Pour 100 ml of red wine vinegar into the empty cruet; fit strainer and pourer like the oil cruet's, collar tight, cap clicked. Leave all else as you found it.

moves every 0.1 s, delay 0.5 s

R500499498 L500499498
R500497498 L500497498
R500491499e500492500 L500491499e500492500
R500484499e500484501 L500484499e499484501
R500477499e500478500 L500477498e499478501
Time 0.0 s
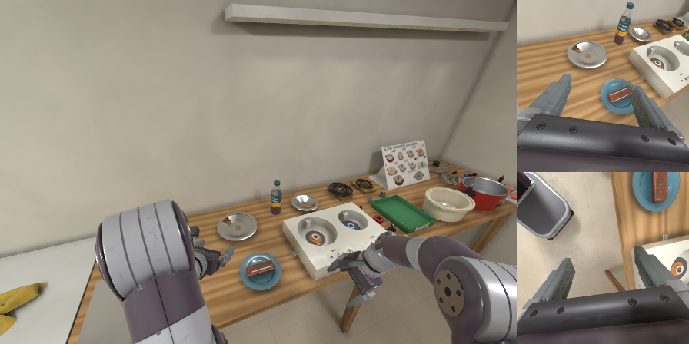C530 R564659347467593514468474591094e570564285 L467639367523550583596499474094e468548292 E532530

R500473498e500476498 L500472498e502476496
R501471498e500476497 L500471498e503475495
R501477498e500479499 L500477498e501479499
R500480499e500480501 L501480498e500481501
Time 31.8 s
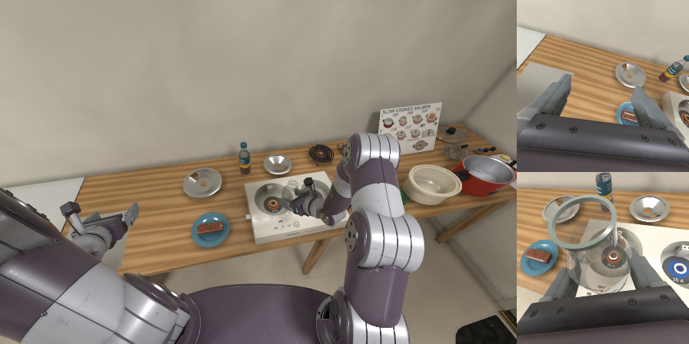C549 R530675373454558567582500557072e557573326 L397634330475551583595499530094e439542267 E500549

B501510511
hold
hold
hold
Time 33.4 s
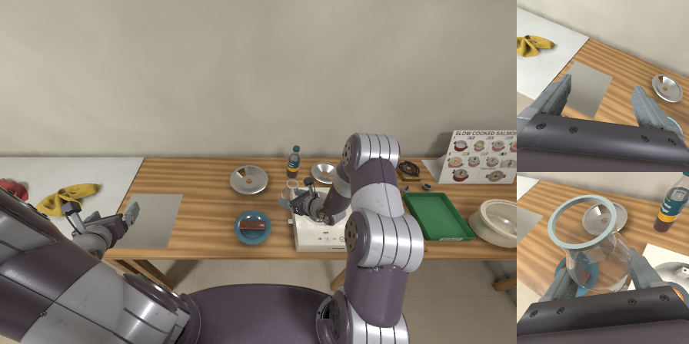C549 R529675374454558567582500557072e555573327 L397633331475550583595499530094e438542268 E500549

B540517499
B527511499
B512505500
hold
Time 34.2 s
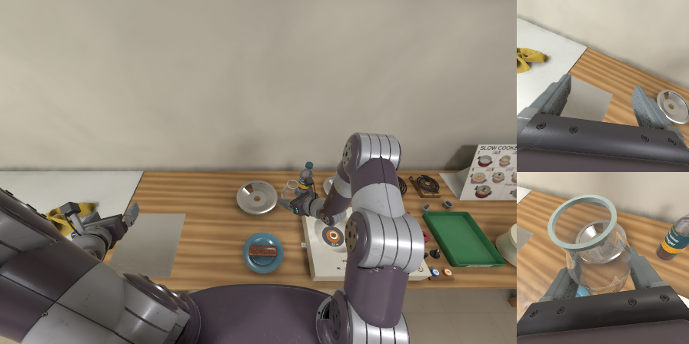C549 R530675372454558567582500557072e557573323 L398634328475551582595499530094e440542264 E500549

hold
hold
hold
hold
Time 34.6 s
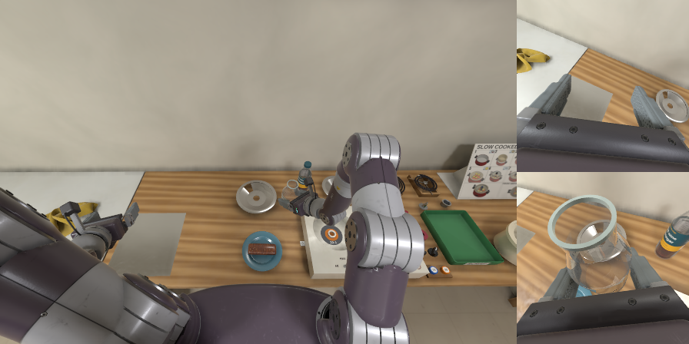C548 R529675374454558567582500557072e555573328 L397633331475550583595499530094e438542269 E500549

hold
R500502500 L500502500
R500508500e500509500 L500509500e500509500
R500516499e500517500 L500517499e500517500
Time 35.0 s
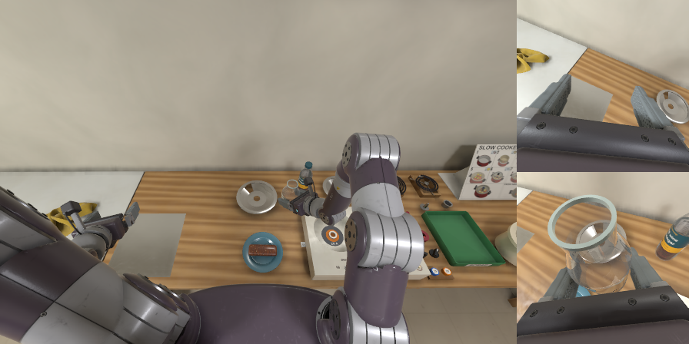C549 R529675374454558567582500557072e555573326 L397633330475551583595499530094e438542267 E500549

R500522498e500522500 L500522498e499522500
R500522498e500523501 L500522498e498522501
R501519499e500520499 L501520499e501521500
R501512499e500513497 L501513499e504516498
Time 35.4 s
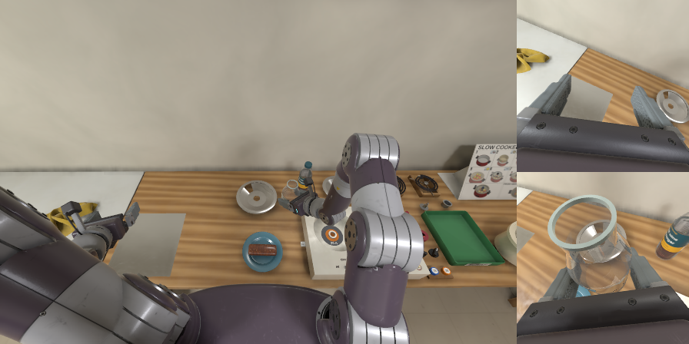C549 R529675374454558567582500557072e555574327 L397634330475550583595499530094e438543268 E500549

hold
hold
hold
hold
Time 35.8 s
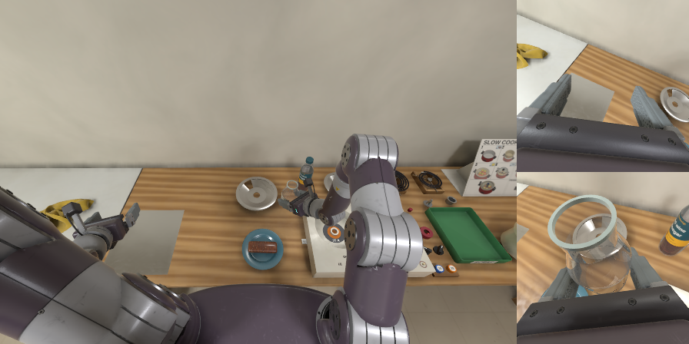C549 R529676374454558567582500557072e555574327 L397634330475550583595499530094e437543268 E500549

hold
R492502498500498500500
R482504497500496500500
R468508496500492500500
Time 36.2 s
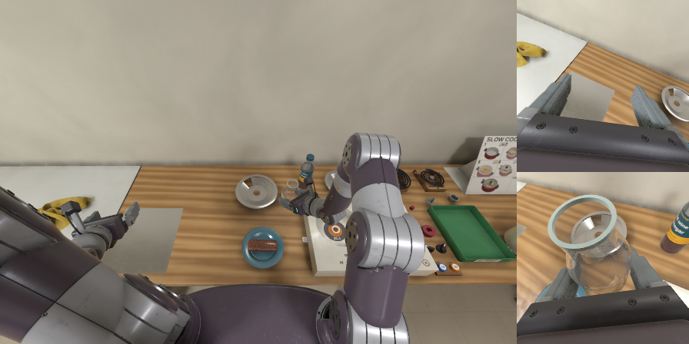C549 R529675374454558567582500557072e555573326 L397633330475550583595499530094e438542268 E500549

R457511496500489500500
R450514495500488500500
R447514495501487500500
R447514494501487501500
R447514494500488501500
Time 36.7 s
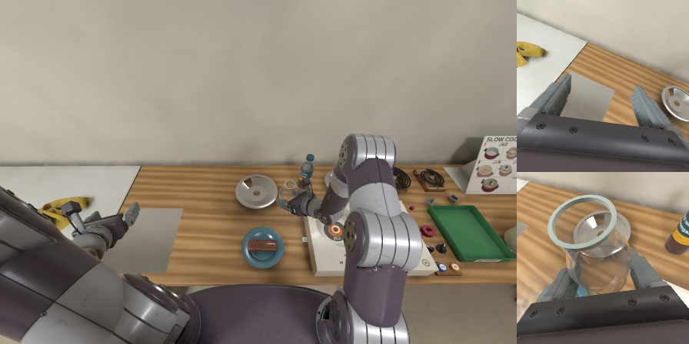C549 R524676374451558565580500560072e551575328 L397633330475550582595499530094e438542268 E500549

R446515494500488500500
R447515494500488500500
R447515494500489500500
R447514494500490500500
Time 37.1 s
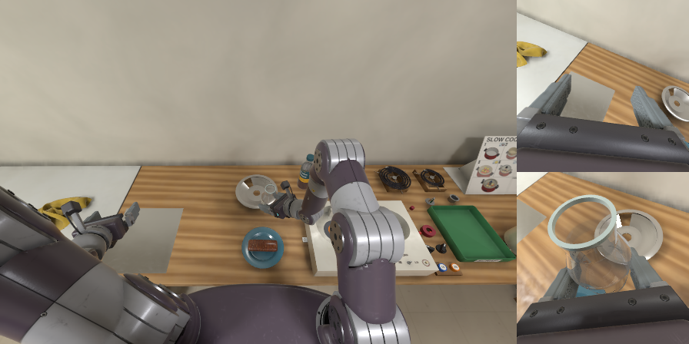C549 R503683372441558556568499573072e537582330 L397634330475551582595499530094e438542268 E500549

R447514495500490500500
R448514495501490501500
R448514495501491501500
R449514495500492501500
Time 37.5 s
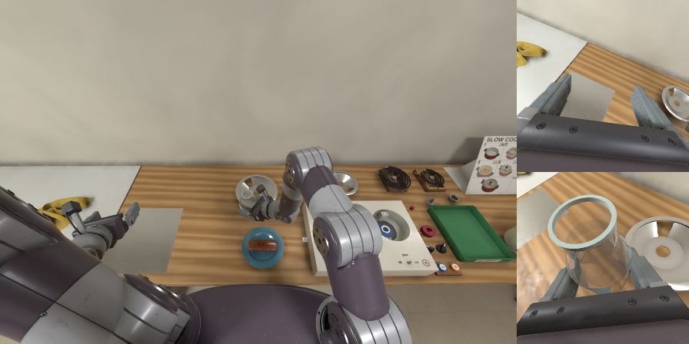C549 R480690370432558544555500584072e522590330 L397634330475551582595499530094e438542268 E500549

R453515495500492500500
R460517496501494500500
R473520497501496500500
R486521498
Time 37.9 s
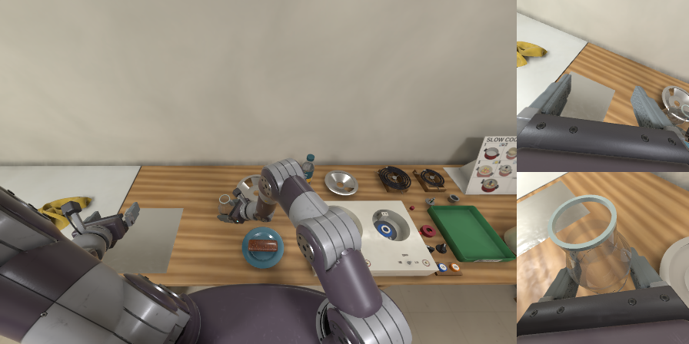C549 R457696368426558534542500591072e510599328 L397634330475551582595499530094e439542268 E500549

R495518499500499501500
R500512500
R502506500
hold
